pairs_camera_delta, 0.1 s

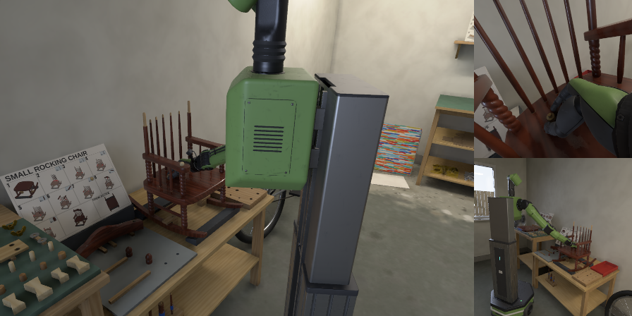R -304 78 1470, -79 61 8, -21 -39 90, 14, tips 15 26 124, 16 69 126, 6 43 74, -10 40 66. Base. Camera 838, 3 -92 -39

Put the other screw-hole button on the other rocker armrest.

position x=-1 y=+2 z=+1 rotation rx=+0.0 ry=+0.5 rz=+0.2 grip=+1 thumb thumb_x=+0 thumb_y=-1 thumb_z=+0 index index_x=+0 index_y=+0 index_z=+0 middle middle_x=-1 middle_y=+0 middle_z=+0 ring ring_x=+0 ring_y=+0 ring_z=+0 | base forward=+0 left=+0 turn_left=+0.0
